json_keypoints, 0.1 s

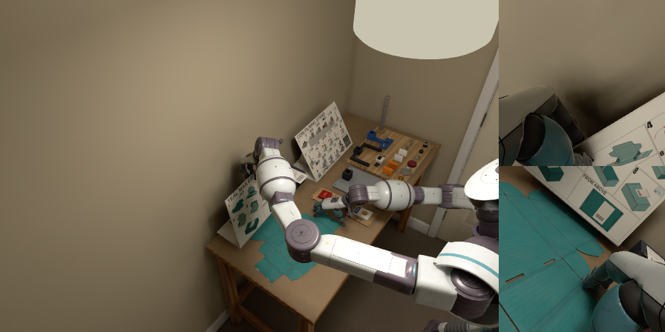R 701 -100 7, 4 -4 -100, 97 26 3, 119, tips 21 -15 151, 30 132 153, 6 131 154. L 974 137 309, -7 -1 -100, -98 -16 7, 0, tips 22 -47 153, 29 -63 155, 5 -64 154. Base. Camera 35 973 1493, 56 -49 -66, -71 -70 -8
{"right": {"points": [696.7, -95.0, 126.6, 633.9, -117.4, 5.0, 768.2, -81.7, 8.6], "thumb": [21.2, -14.6, 151.4], "index": [30.4, 132.0, 152.6], "middle": [5.7, 131.4, 153.9]}, "left": {"points": [982.2, 138.5, 428.6, 964.4, 135.3, 309.5, 984.1, 138.5, 308.2], "thumb": [21.5, -46.7, 152.6], "index": [29.3, -63.3, 154.7], "middle": [5.2, -64.3, 153.6]}, "base": [0.0, 0.0, 0.000]}

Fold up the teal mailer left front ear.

{"right": {"points": [669.4, -91.3, 122.6, 605.7, -114.2, 1.6, 739.7, -77.3, 4.0], "thumb": [22.3, -14.9, 150.4], "index": [31.4, 140.0, 147.6], "middle": [6.0, 129.0, 155.1]}, "left": {"points": [982.0, 138.4, 429.7, 964.2, 135.2, 310.6, 983.9, 138.4, 309.3], "thumb": [28.9, -80.6, 136.7], "index": [28.6, -41.6, 144.6], "middle": [6.4, -54.2, 148.3]}}
